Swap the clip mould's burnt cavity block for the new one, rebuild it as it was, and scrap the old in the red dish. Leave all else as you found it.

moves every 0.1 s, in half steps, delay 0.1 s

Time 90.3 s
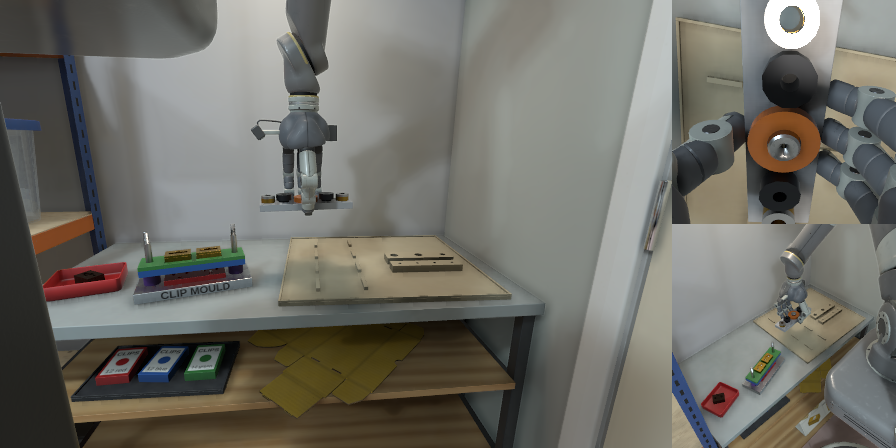C514 R482531420500600502479498598050t500463675i530535677m500535678r470535678e497384358

R418496475500490500500
R419496474499492501500
R421496475499492501500
R419496477500490500500
R418496475500490500500
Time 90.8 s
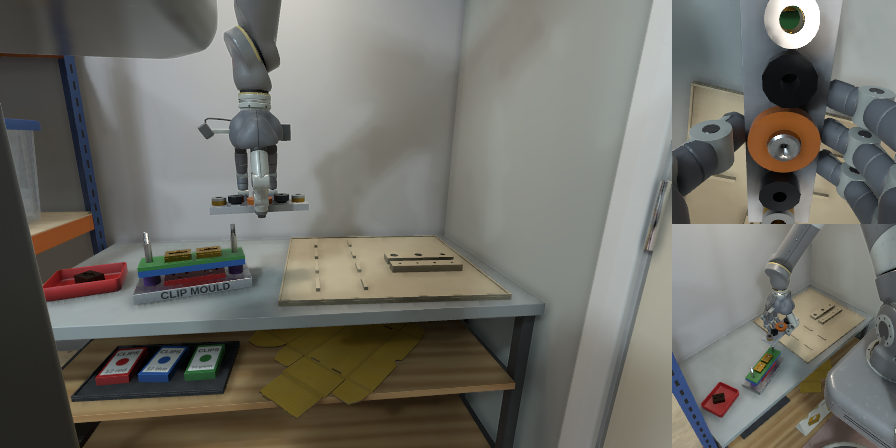C514 R457531412499600502470498595050t500463675i530535677m500535678r470535678e482380361

R419494474500492500500
R423496475500492500500e458496508
R429498477500492500500
R439504481499494501500
R452510487
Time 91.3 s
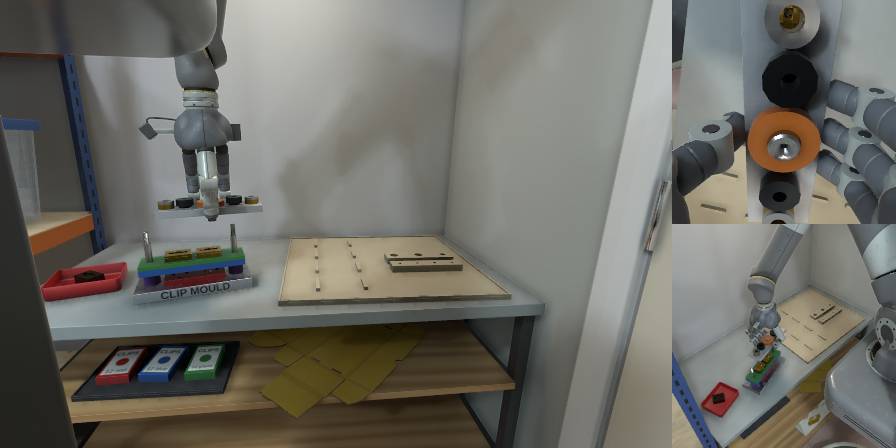C514 R438531406500600502463498593050t500463675i530535677m500535678r470535678e472379363

R470514492
R484516494
R493510496
R499502499
hold
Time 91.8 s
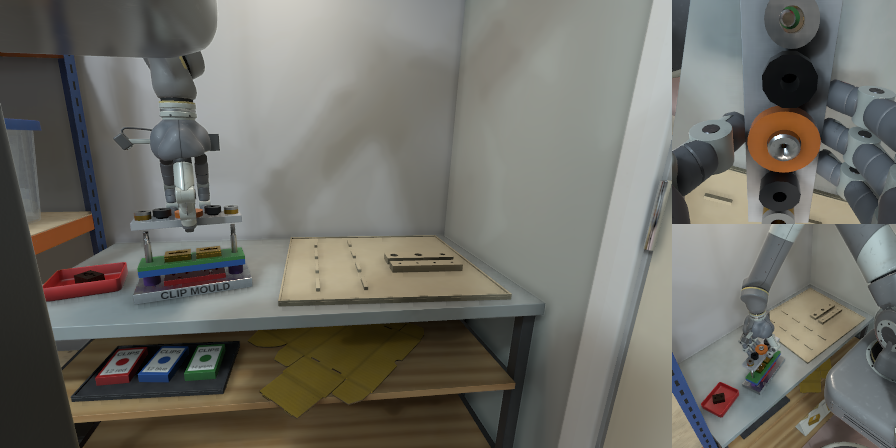C514 R430535404499600501462499592050t500463675i530535677m500535678r470535678e466382367

hold
hold
R500498497
R500502497
R501506499
